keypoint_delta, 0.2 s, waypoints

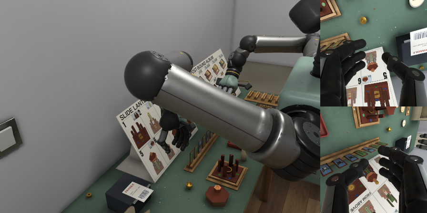R 234 589 1055, -37 71 -60, -37 -71 -61, 18, tips 0 -18 145, 23 16 147, 0 17 146, -23 16 146. L 19 590 800, 0 100 0, -79 0 -62, 29, tips 0 24 145, 23 -22 146, 0 -22 146, -23 -22 147. Base. Camera 785, -2 47 88, 100 5 0

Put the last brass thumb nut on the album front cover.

R499500499501500501501500501t500500500m500499500r500500500 L477500491494500501502500506t500500500i500500500m500499500r500500500 B500500500
